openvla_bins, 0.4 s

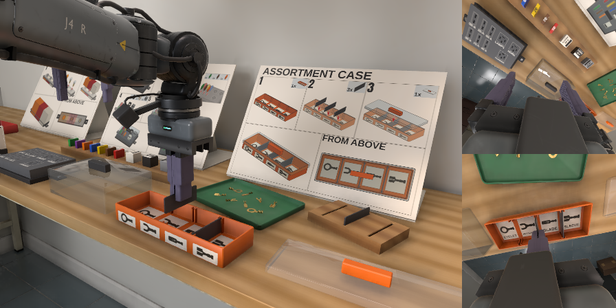R -81 60 551, -2 96 27, 80 18 -57, 1. L -326 -130 760, -2 96 27, 100 5 -8, 94. Base. Camera 281, 2 -96 -27

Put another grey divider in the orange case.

126 131 128 128 127 128 1 128 128 128 128 128 128 255 128 128 128
